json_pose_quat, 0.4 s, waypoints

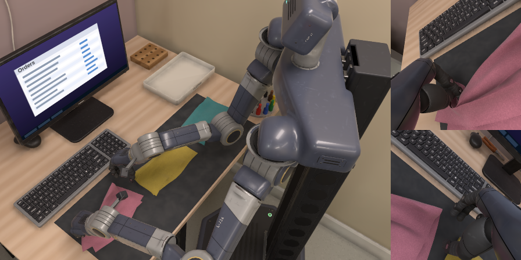R 520 89 785, -2 6 -100, 95 -32 -3, 40, tips 15 19 124, 23 74 126, 6 74 125, -10 40 66, -22 39 60. L 567 280 736, -3 -5 -100, -95 31 2, 0, tips 10 -63 117, 22 -44 123, 6 -77 123, -11 -43 56, -22 -42 51. Base. Camera 187 761 1843, 9 -66 -74, -98 -18 4
{"right": {"position": [0.520, 0.089, 0.785], "rotation": [0.028, -0.812, -0.583, -0.011], "gripper": 0.040, "thumb": [0.015, 0.019, 0.124], "index": [0.023, 0.074, 0.126], "middle": [0.006, 0.074, 0.125], "ring": [-0.010, 0.040, 0.066], "little": [-0.022, 0.039, 0.060]}, "left": {"position": [0.567, 0.280, 0.736], "rotation": [0.026, 0.586, -0.810, 0.009], "gripper": 0.000, "thumb": [0.010, -0.063, 0.117], "index": [0.022, -0.044, 0.123], "middle": [0.006, -0.077, 0.123], "ring": [-0.011, -0.043, 0.056], "little": [-0.022, -0.042, 0.051]}, "base": [0.000, 0.000, 0.000]}

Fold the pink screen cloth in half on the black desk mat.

{"right": {"rotation": [0.029, -0.813, -0.581, -0.012], "little": [-0.021, 0.039, 0.059]}, "left": {"position": [0.572, 0.279, 0.747], "rotation": [0.028, 0.586, -0.809, 0.007], "thumb": [0.018, -0.071, 0.112], "index": [0.019, -0.034, 0.117], "middle": [0.006, -0.077, 0.124], "ring": [-0.011, -0.044, 0.056], "little": [-0.021, -0.041, 0.051]}, "base": [0.000, 0.000, 0.001]}
